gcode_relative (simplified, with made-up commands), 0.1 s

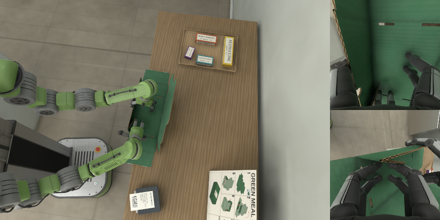R 516 149 829, 4 68 -74, 24 71 66, 13, tips 19 -14 147, 18 14 146, -18 14 147, -18 -14 146. L 537 270 827, -17 3 -99, 97 -20 -17, 92, tips 18 54 146, 18 -54 147, -18 -54 147, -18 54 147. Base. Camera 639 -213 2089, 2 34 -94, 100 -2 1

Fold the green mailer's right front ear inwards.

T1 G91 G1 X0.9 Y-7.1 Z0.6 A0.8 B-0.8 C0.0 S12.4
T2 G91 G1 X0.0 Y0.0 Z0.0 A0.0 B0.0 C0.0 S91.4
